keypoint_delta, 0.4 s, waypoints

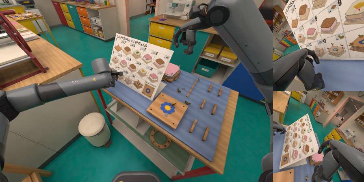R 195 206 432, -1 100 0, -18 -1 98, 25, tips 17 18 107, 27 75 109, 6 44 75, -13 40 67. L -145 468 512, 1 100 0, 0 0 -100, 17, tips 17 -23 107, 26 -70 109, 6 -44 75, -13 -40 66. Base. Head 0 47. Camera 521, 0 73 68, 100 0 0

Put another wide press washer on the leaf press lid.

R500500500500501504501501496t500500500i500500500m500500500r500500500 L427509559498501494498501503t500500500i501500500m500500500r500500500 B500500500 E501500
